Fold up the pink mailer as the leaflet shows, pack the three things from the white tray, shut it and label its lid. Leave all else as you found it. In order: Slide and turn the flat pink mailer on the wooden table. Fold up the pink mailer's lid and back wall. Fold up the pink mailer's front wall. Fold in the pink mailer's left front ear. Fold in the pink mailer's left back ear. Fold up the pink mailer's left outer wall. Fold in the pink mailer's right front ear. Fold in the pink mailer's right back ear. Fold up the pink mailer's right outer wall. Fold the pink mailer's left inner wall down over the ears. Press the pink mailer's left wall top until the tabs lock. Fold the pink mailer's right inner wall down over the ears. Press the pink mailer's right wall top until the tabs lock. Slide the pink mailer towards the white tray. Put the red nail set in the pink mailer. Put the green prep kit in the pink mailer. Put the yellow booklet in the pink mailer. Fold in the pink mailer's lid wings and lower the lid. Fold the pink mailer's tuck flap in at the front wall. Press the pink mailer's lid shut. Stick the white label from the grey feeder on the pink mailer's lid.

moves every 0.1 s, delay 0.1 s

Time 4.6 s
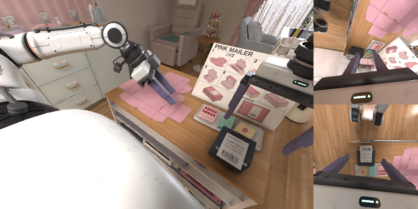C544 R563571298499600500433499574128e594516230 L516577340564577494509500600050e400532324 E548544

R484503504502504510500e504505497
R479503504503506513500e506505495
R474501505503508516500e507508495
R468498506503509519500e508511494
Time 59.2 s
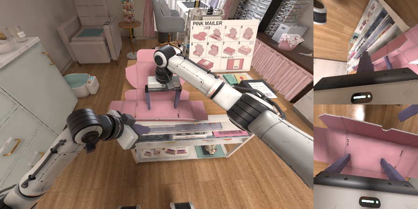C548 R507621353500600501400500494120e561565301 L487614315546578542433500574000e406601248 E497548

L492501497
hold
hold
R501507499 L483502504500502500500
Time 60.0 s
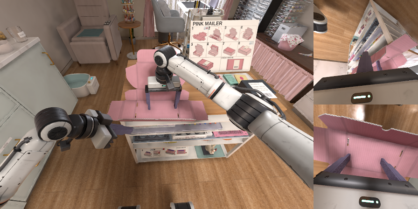C548 R507621353500600501400500494120e561565302 L469615318548579539437500577000e392595240 E497548

L475502522500503500500
L485499523
L494497521500500501500
L500494521
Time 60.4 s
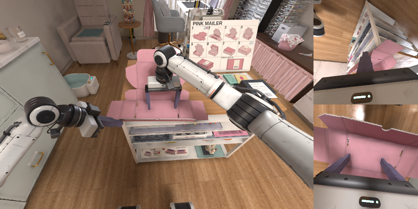C548 R507620353500600501400500494120e561565302 L461615327549579537439500579000e390592244 E497548

L502492523
L506492523
L511493520
L515495517
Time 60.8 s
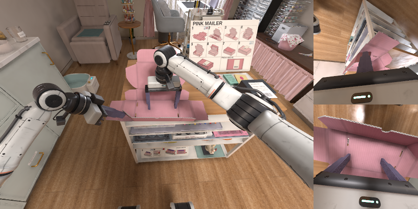C548 R507620353500600501400500494120e561565302 L464611336549579538439500579000e395591254 E497548

L517497513
L518500509
L520501505
L521503501
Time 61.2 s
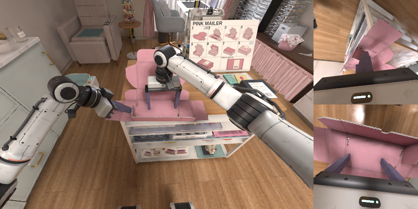C548 R507620353500600501400500494120e561565302 L472611340548579538439500579000e401591260 E497548

L520504499
L516504498
L512504497
L508505497
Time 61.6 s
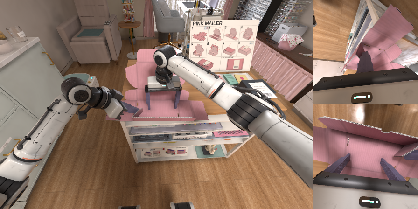C548 R507620353500600501400500494120e561565302 L479612339548579538439500579000e405593262 E497548

L505505498
L503503499
hold
hold
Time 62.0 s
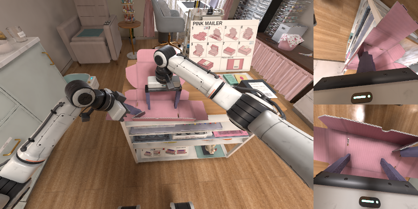C548 R507620353500600501400500494120e561565302 L481613339548579538439500579000e405594262 E497548

hold
L488497505
L475493507
L467495501
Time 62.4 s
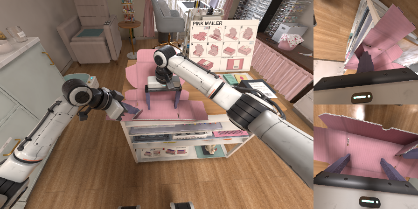C548 R507620353500600501400500494120e561565302 L475611340548579538439500579000e402592261 E497548

L464500497500501500500e480496483
L463505507500504499500
L463509521500507499500
L465510530500509500500
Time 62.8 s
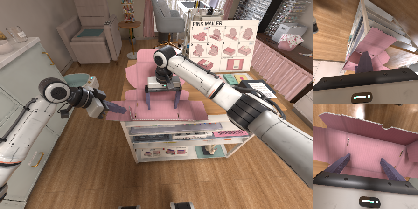C548 R507621353500600501400500494120e561565302 L459613343552578535443500583000e395589257 E497548

L470510534501509500500
L483507540501509499500
L494505545500508500500
L499503545501508500500
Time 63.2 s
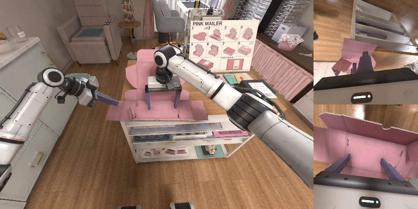C548 R507621353500600501400500494120e561565302 L450616360557577527456501590000e400582270 E497548

L501503542501508500500
L514502533501507500500
L531499521501508501500
L527497505501506501500
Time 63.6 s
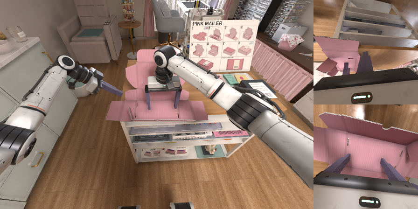C548 R507621353500600501400500494120e561565302 L457616374561576520468501595000e413572286 E497548

L511496490
L502496481
L504495478
L509495478
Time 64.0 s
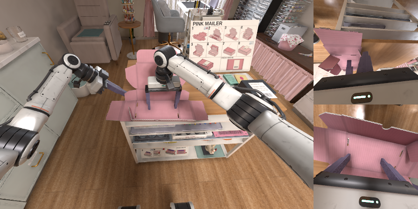C548 R507621353500600501400500494120e561565302 L460613367561577520469499595000e409577281 E497548

L513495480
L517497484
L519498487
L522500491
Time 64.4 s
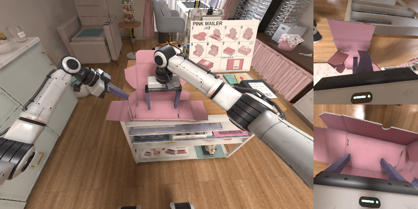C548 R507621353500600501400500494120e561565302 L467611360561577520469499595000e408581277 E497548

L524501495
L522502499
L519503501
L515504504
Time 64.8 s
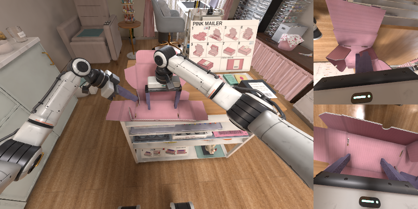C548 R507621353500600501400500494120e561565302 L477612359561577520469500595000e412583278 E497548

L512504505
L508504505
L507504504
L504503503
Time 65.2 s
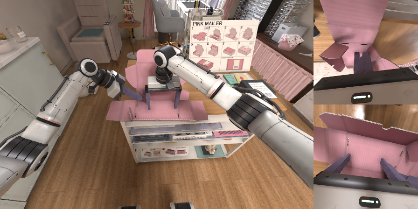C548 R507621353500600501400500494120e561565302 L481613360561576520470500595000e415583279 E497548

hold
L500501501
hold
hold
L493498498
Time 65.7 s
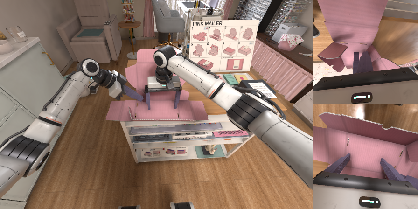C548 R507621353500600501400500494120e561565302 L481613361561576520470500595000e415583280 E497548

L483495494500499500500
L470496498
L462498504
L460500498499494500500
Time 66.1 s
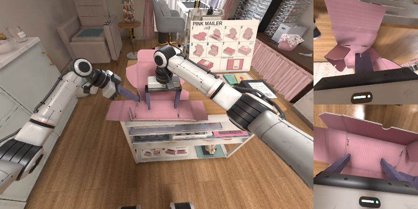C548 R507621353500600501400500494120e561565302 L471611360561576521469499595000e408582277 E497548

L462502485500486500500
L473503472500482500500
L489503462500482499500
L499503457500482499500
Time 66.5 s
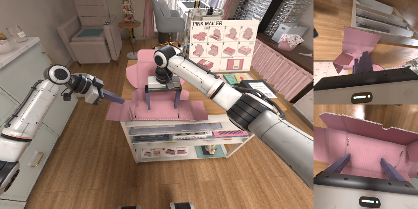C548 R507621353500600501400500494120e561565302 L458612351555576533449499586000e396589259 E497548

L501503455500482499500
L501504456500482499500
L502506457500482499500e494512455
L505517470500482499500e507517463
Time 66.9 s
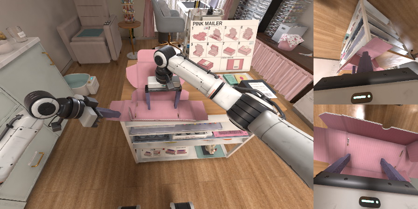C548 R507621353500600501400500494120e561565302 L458613331544575549427499568000e390594238 E497548

L507533490500482499500
L507537511500481499500
L505530526500481500500
L502513523500487500500
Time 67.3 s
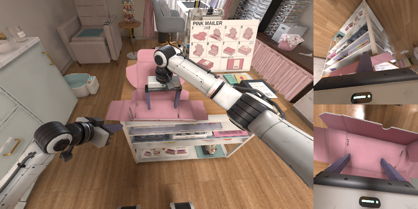C548 R507620353500600501400500494120e561565302 L460626329530574560410500544000e402604232 E497548

L499495510
L498485502
L498481502
L499483504
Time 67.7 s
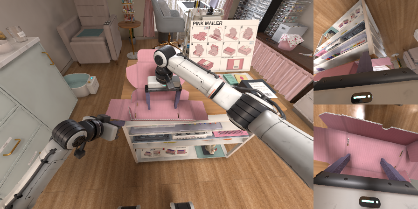C548 R507620353500600501400500494120e561565302 L460623333525574562407500537000e404604235 E497548

L499484506
L501484508
L504483509
L509483509
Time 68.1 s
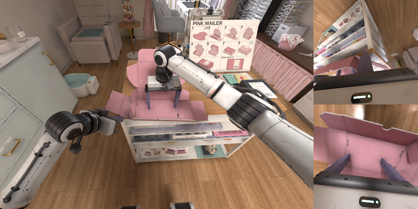C548 R507620353500600501400500495120e561565302 L460617335525575562407500537000e405603241 E497548

L513482509
L516484509
L517489509
L516493507
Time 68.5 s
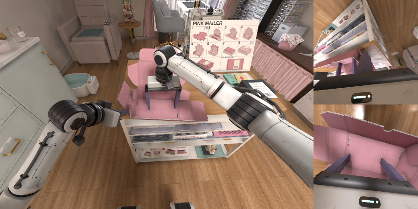C548 R507620353500600501400500494120e560565302 L466610338525574562407500537000e410603250 E497548

L515495504
L512497502
L510499502
L507499501
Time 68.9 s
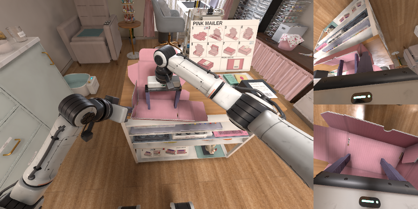C548 R507620353500600501400500494120e561565302 L471608339524575562407500537000e414603253 E497548

L505499501
hold
hold
hold
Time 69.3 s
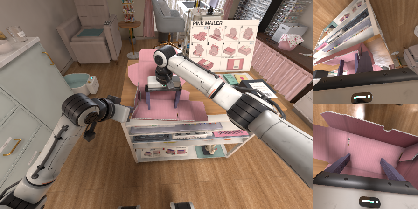C548 R507620353500600501400500494120e561565302 L472608339524575562407500536000e414603254 E497548

hold
L492502499
L481506497
L474515492
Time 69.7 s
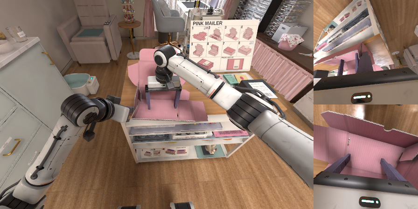C548 R507620353500600501400500493120e560565302 L469608339525574563407500537000e411603250 E497548

L475520489
L484510484
L495496480
L499490478
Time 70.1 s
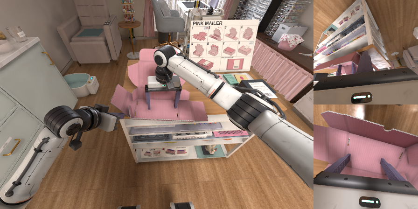C548 R507620353500600501400500493120e561565302 L461613333525574562407500537000e404603240 E497548

L500491480
L500495488
hold
hold
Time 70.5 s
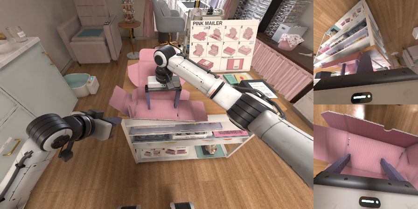C548 R507620353500600501400500493120e561565302 L461610326525574563407500537000e402603238 E497548

hold
R501488498
R501468498e503483506 L500497501498500501500
R501453500e502476508 L502480500493497502500
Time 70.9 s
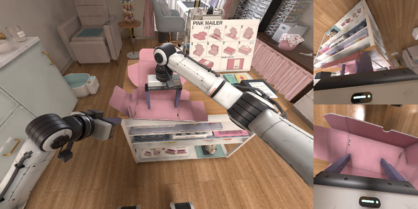C548 R507614353500600500400500493120e561562302 L461609326525575562407500537000e403602239 E497548

R502454498500499501460e507472508 L505465500488494502540e520486563
R510472490504494502460e531482503 L509464503486494503540e516473571
R520490481508490504460e554495495 L511469507487495503540e508460566
R526500473510487506460e564503487 L516477513487494503540e502450559
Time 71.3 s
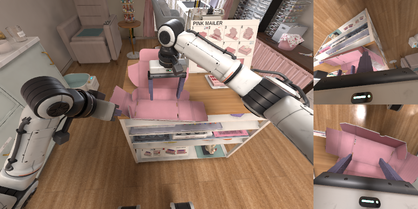C548 R512601348497600507401498485086e574554303 L464595327517586548404502529000e409591267 E497548

R528501469511485506460e565508478 L522488522486493503540e510450552
R530500466512484506460 L528496529485493503540e522454545
R531499466512483507460 L531501531485494503540e527455539
R530499466512483507460 L531502531485494502540e529455532
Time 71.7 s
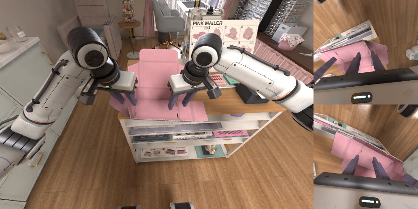C548 R525600334483596524408494461037e603558291 L476592339507596528402502518060e417570288 E497548

R529499467511484506464e554505450 L529502530486494502540e533455527
R526501470511485506500 L528503528487494502540e537457521
R519509475510487505500 L524508524489495502500e537465514
R513515479509488504500 L520511521491496501500e538475508
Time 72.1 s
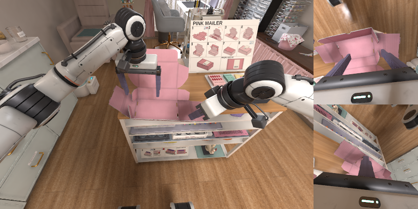C548 R536601321468588535420495441000e624558268 L487594350501600507400500508120e433551298 E497548

R507521482508488504500 L517517518493496500500e538487503
R500532486510486506500 L513531512497498500500e525503499
R494536491511486506500 L508544507
R495522495506492503500 L503549503
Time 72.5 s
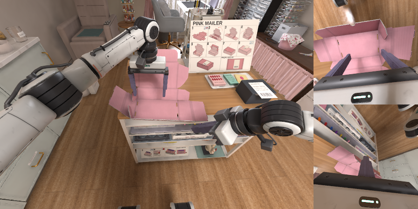C548 R536614315454580540434499425000e633555252 L492606356499600499400499503120e446550299 E497548

L501544501
R500500501500500500500 L501528501
L501513501
L501508500
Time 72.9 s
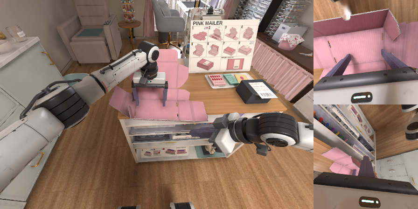C548 R536616314453579540435500424000e633555251 L493619356500600500400500504120e446556297 E497548

R500500500 L500508500
L500508500
L500510500
hold
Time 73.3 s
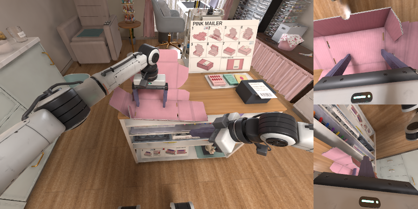C548 R536616315453579540435500424000e633555251 L493621357500600501400500504120e447557297 E497548

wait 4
R500501502
hold
hold
R501500514
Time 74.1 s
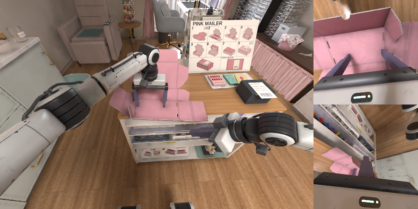C548 R536616315453579540435500424000e633555252 L493621357500600501400500504120e447557297 E497548

R502500526
R504499526
R504496522
R502492522
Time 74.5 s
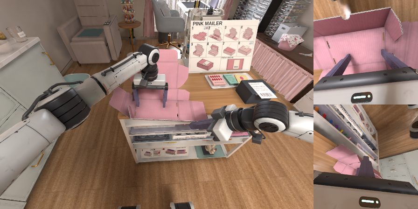C548 R538615325453579540435500424000e631557256 L493621357500600501400500504120e447557297 E497548

R499491524
R495491524
R490492521
R486494517
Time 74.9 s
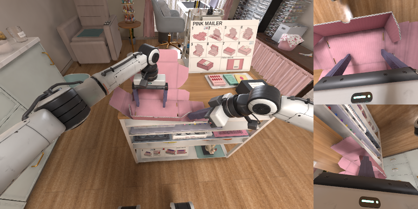C548 R535611335453579539436500424000e627560263 L493621357500600501400500504120e447557297 E497548

R484496513
R481499510
R480501507
R480503503
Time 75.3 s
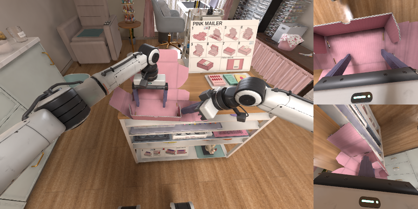C548 R527610339453579539435500424000e620565271 L493621357500600501400500504120e447557297 E497548

R481505500
R484506498
R488506497
R492505498
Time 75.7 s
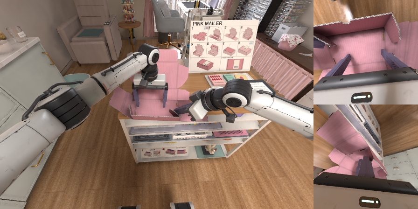C548 R520611338453579540435500424000e616568274 L493621357500600501400500504120e447557297 E497548

R495505499
hold
R499502501
hold
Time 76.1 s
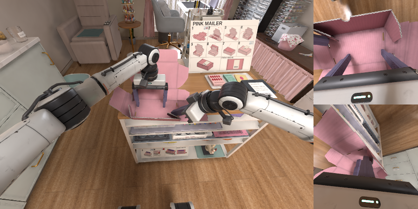C548 R519612338453579540435500424000e615569274 L493621357500600501400500504120e447557297 E497548

hold
hold
R512496503
R524492504
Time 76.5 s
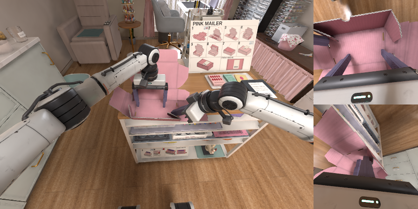C548 R521612338453579540435500424000e617568274 L493621356500600501400500504120e447557297 E497548

R533494500
R536500496500499500500e525480475
R537506507500496500500
R537511522500492501500
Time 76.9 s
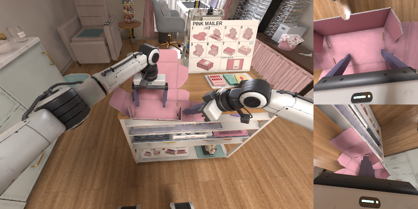C548 R536611339452579539437500422000e626560265 L493621357500600501400500504120e447557297 E497548

R536513530500491501500
R532512534500491500500
R520508540501491500500
R509505546501491501500
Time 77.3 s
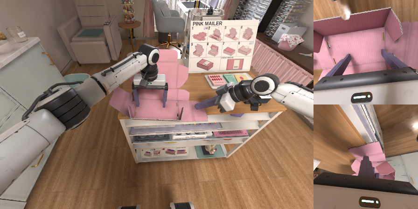C548 R549615354446578532449500414000e623562268 L493621357500600501400500504120e446557297 E497548

R503504549501491500500
R498503547501491500500
R482501534501491500500
R470500519501492500500
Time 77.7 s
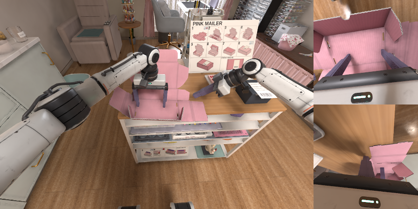C548 R547616373440576524462499407000e608565284 L493621356500600501400500504120e446557297 E497548

R478498502
R491496489500499499500
R498495481
R495494478e518496486
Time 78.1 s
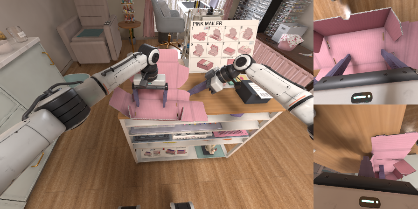C548 R541613369440577522466500406000e608565284 L493621357500600501400500504120e447557297 E497548

R489494479
R485494482
R481496486
R478498489
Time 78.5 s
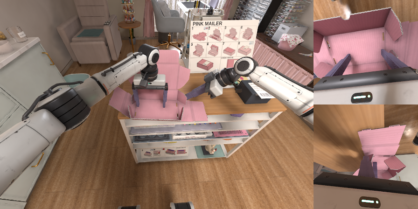C548 R535611361440577523465501406000e612564281 L493621357500600501400500504120e447557297 E497548

R476500493
R477502497
R479503501
R483504504
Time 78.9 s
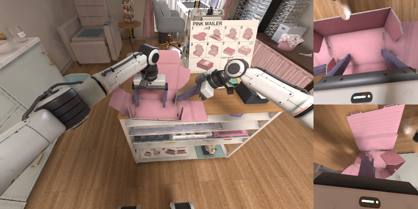C548 R525611359440577522466500406000e609565283 L493621357500600501400500504120e447557297 E497548

R487504505
R489505505
R492505505
R494504505
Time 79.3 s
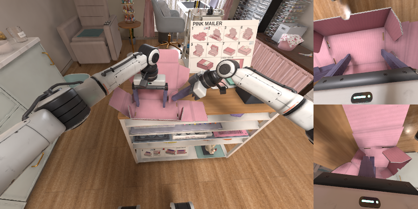C548 R520612361440577522466500406000e605566286 L493621357500600501400500504120e447557297 E497548

hold
hold
hold
hold
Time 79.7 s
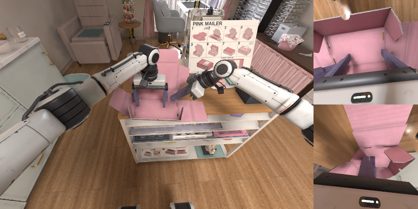C548 R519613361440577522466500406000e604567287 L493621357500600501400500504120e447557297 E497548

R500502501
hold
hold
R500502501
R506500499
